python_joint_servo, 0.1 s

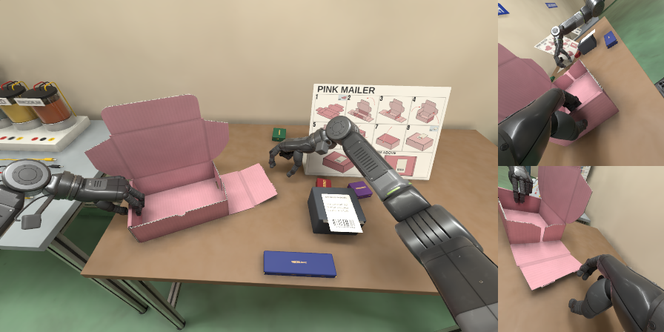R joints 59 24 -43 61 86 -69 -35, 594 -108 48, -11 27 -96, 56 81 17, 47, tips 15 16 124, 23 78 125, 6 78 125, -10 40 66, -21 39 59. L joints 20 58 -11 96 101 -76 -61, 423 320 50, 8 -18 -98, -31 93 -20, 3, tips 16 -43 123, 25 -62 125, 5 -62 124, -10 -44 57, -22 -41 51. Torso joints 308. Base. Head 0 42. Camera 88 0 543, 72 0 -69, 0 -100 0
right.servo_j([1.026, 0.422, -0.743, 1.070, 1.499, -1.199, -0.615])
right.gripper.move(0.047)
right.move_thumb(0.015, 0.016, 0.124)
right.move_index(0.023, 0.078, 0.125)
right.move_middle(0.006, 0.078, 0.125)
right.move_ring(-0.010, 0.040, 0.066)
right.move_little(-0.021, 0.039, 0.059)
left.servo_j([0.350, 1.007, -0.184, 1.679, 1.771, -1.335, -1.061])
left.gripper.move(0.003)
left.move_thumb(0.016, -0.043, 0.123)
left.move_index(0.025, -0.062, 0.125)
left.move_middle(0.005, -0.062, 0.124)
left.move_ring(-0.010, -0.044, 0.057)
left.move_little(-0.022, -0.041, 0.051)
torso.move(0.308)
base.move(0.000, 0.000, 0.000)
head.move(-0.001, 0.734)

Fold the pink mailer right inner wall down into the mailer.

right.servo_j([1.013, 0.415, -0.760, 1.065, 1.463, -1.179, -0.509])
right.move_middle(0.007, 0.078, 0.125)
left.servo_j([0.344, 0.997, -0.198, 1.663, 1.761, -1.336, -1.068])
left.gripper.move(0.000)
left.move_thumb(0.020, -0.075, 0.104)
left.move_index(0.021, -0.043, 0.117)
left.move_middle(0.005, -0.046, 0.116)
left.move_ring(-0.010, -0.043, 0.056)
left.move_little(-0.021, -0.041, 0.051)
base.move(0.000, 0.000, 0.001)
